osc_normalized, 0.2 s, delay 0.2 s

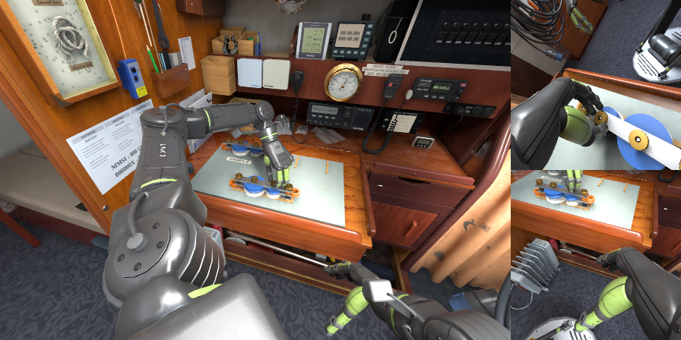R 282 141 63, -42 30 -86, 73 67 -12, 96, tips 15 -12 123, 21 106 124, 4 106 125, -13 107 122, -28 104 102. L 380 483 74, 1 0 -100, -7 100 0, 22, tips 16 -28 124, 24 -66 125, 6 -64 124, -10 -43 56, -22 -42 51. Base. Head 59 38. Camera 65 78 528, 40 67 -62, 86 -51 0

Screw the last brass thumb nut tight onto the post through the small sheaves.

[-0.003, 0.001, 0.001, 0.000, 0.000, 0.000, -1.00, 0.000, 0.000, 0.000, 0.000, 0.000, 0.000, 0.000, 0.000, 0.000, 0.000, 0.000, 0.000, 0.000, 0.000, 0.000, -0.003, 0.002, 0.001, 0.001, 0.006, 0.561, 0.39, -0.008, 0.007, 0.000, 0.000, 0.000, 0.000, 0.000, -0.007, 0.000, 0.002, 0.006, 0.020, -0.004, 0.001, 0.014, 0.000, 0.000, 0.000, 0.000, 0.000]
